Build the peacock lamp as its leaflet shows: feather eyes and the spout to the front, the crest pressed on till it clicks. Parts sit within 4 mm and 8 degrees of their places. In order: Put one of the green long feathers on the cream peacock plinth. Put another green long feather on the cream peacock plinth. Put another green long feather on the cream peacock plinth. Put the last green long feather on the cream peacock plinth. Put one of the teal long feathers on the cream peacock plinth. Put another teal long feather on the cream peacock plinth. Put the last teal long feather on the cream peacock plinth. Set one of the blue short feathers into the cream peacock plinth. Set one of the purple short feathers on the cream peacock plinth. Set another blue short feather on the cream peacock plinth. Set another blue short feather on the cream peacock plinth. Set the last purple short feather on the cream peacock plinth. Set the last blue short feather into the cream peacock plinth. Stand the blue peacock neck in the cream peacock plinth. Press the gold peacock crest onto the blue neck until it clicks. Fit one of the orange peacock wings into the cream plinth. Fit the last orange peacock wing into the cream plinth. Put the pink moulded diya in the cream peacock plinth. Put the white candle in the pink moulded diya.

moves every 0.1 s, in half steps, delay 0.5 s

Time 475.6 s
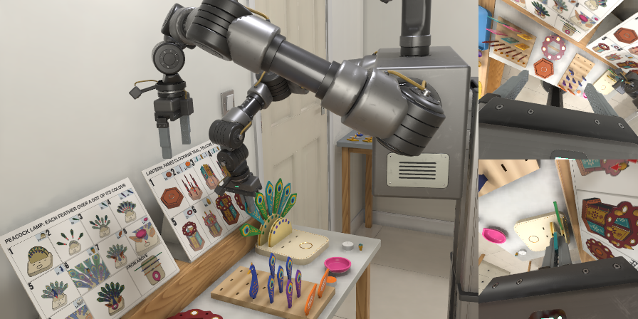C517 R497668643521594527419501559004e522566650 L457587550500600500527500596110e490515498

hold
hold
hold
R503506503
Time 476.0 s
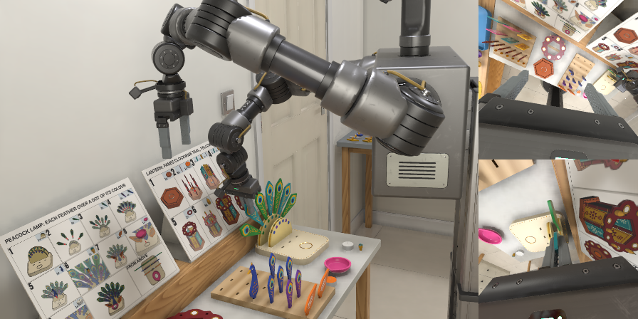C517 R498670645521594528419500559004e523567651 L457587550500600500527500596110e490515498

R506512508
R509516511
R507514510500500500516
R505508506
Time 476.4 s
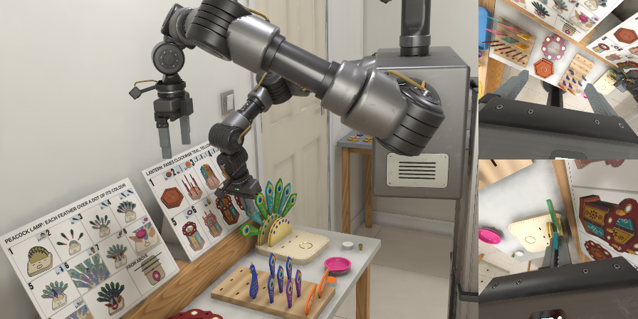C517 R498670645521594528419501559004e523567651 L457587550500600500527500596110e490515498

hold
hold
hold
hold
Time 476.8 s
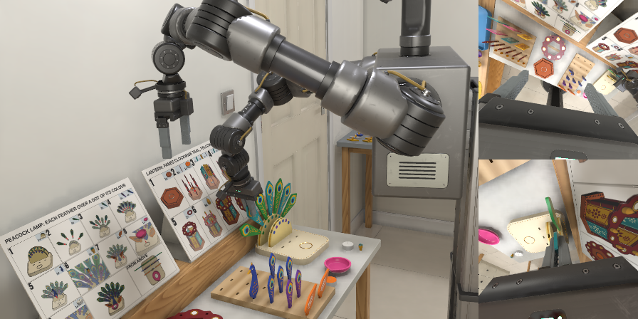C517 R500673646521594528419501559005e524569652 L457587550500600500527500596110e490515498

hold
R494472492
R489446482e492456491
R488428463499498502500e488434484
R501438446498498501500e489438482
R518468426495496503500e491468487
